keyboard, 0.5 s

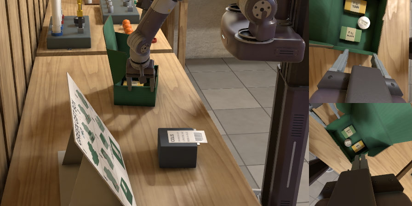R -37 525 1850, -30 93 -21, -88 -18 44, 6. L -36 681 1632, 3 90 44, 100 0 -6, 71. Base. Camera 1568, 1 42 91, 100 -2 0

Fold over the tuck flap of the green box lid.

R> a64 r81 s29 i17 q18 l2 x6
